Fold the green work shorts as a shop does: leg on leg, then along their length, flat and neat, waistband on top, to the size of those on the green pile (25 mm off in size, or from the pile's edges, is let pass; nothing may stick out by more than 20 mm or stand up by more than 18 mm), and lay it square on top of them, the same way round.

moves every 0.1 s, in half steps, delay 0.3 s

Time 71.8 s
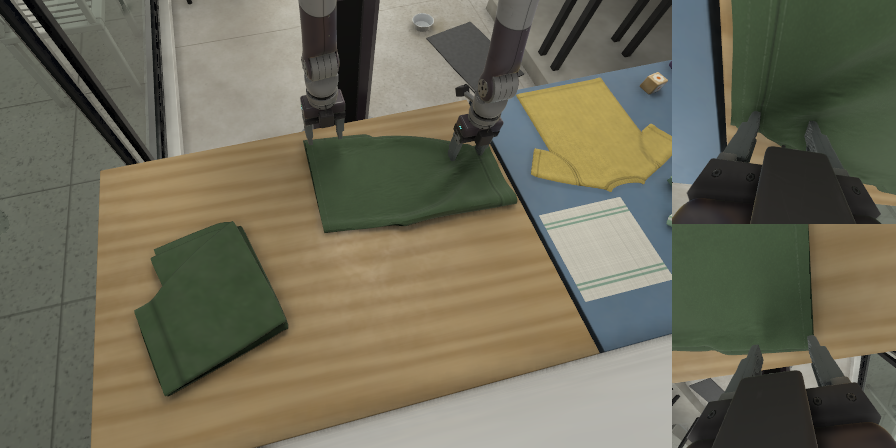C563 R488698411500600500403500477065e486570418 L580709405499600500403499477066e574587433

L502484504498500498500
L502476502
L500470502
L500466500
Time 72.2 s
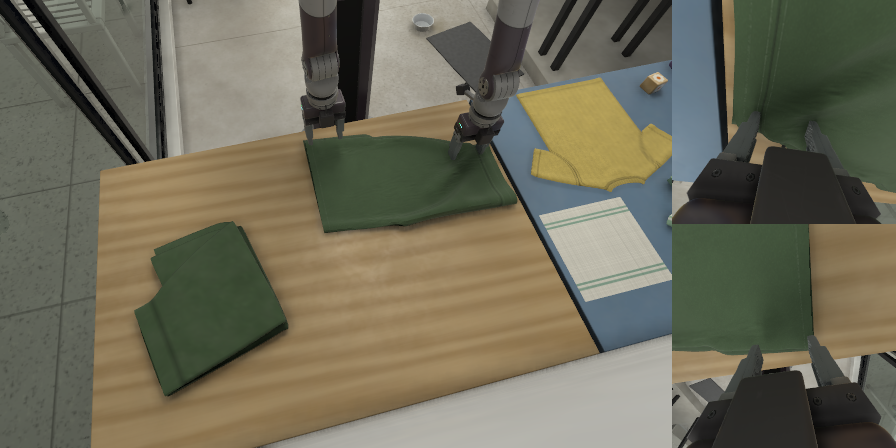C563 R488698410500600500403500477065e486570418 L580707406500600499403500477066e574585433

L502464498
L502464496
L502470496
L502478498
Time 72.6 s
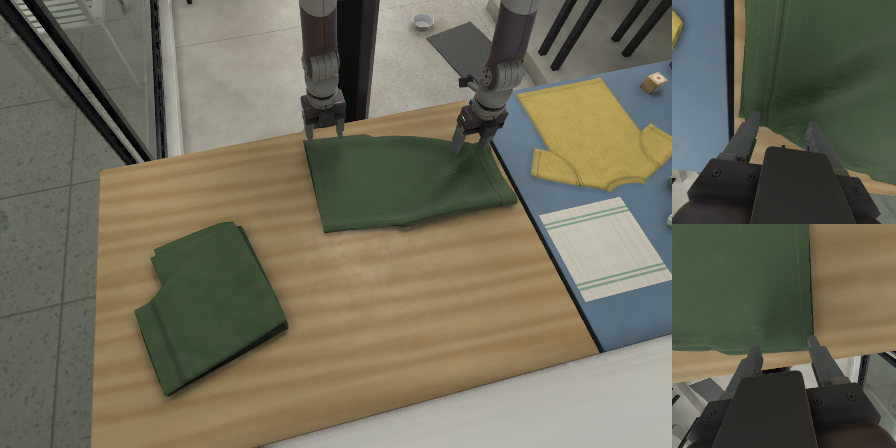C563 R488698411500600500403500477065e486570418 L580699405500600499403500477066e574578433

L502488500
L500494502
hold
hold
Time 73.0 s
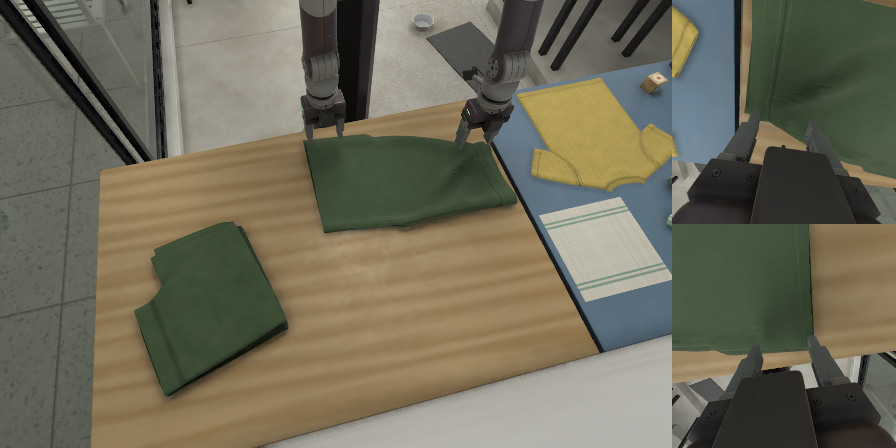C563 R488698411500600500403500477065e486570418 L581695404500600499403500477066e574574434

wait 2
L502498502 B501499500
L502498504 B501498500
L502498506 B501497500
L504498508 B502497500
L506498508 B503496500
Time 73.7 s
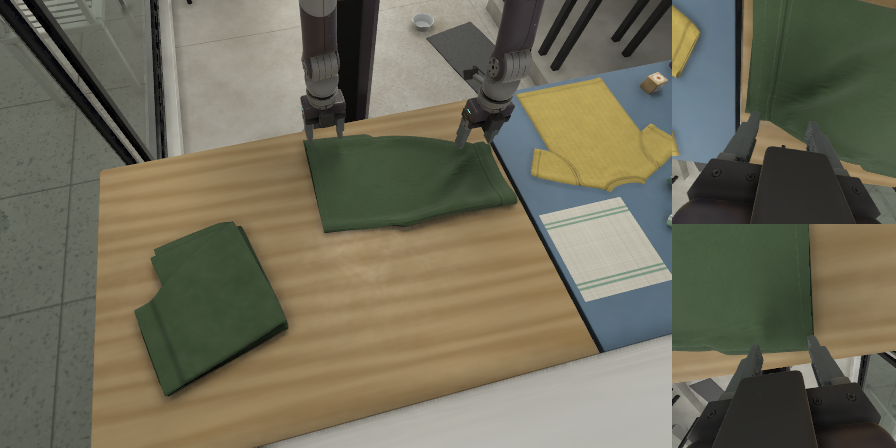C563 R487698410500600499403500477065e485570418 L581695404500600499403500477066e574574434

L506500508 B503496500
L508500510 B503495500
L509498514 B504494500
L509498514 B504494500
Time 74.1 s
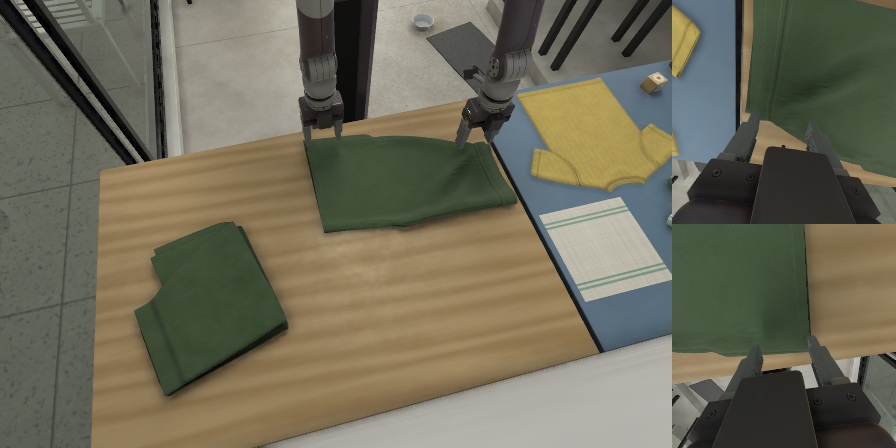C563 R486698409500600499403500477065e484570417 L581695404500600499403500477066e574574433

L511498513 B504493500
L513498515 B505492500
L513498515 B505492500
L515498515 B505492500
